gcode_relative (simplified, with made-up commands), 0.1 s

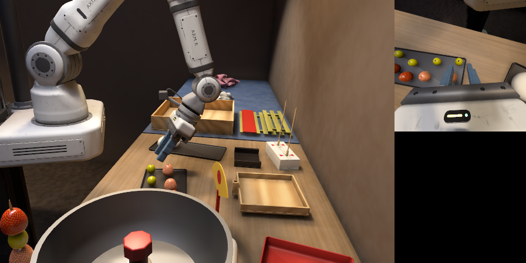R 327 -148 59, -57 -1 -82, -1 100 0, 32. Camera 222 -904 411, 25 90 -35, 97 -26 3

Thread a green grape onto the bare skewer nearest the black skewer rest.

G91 G1 X-2.7 Y-1.0 Z-2.6
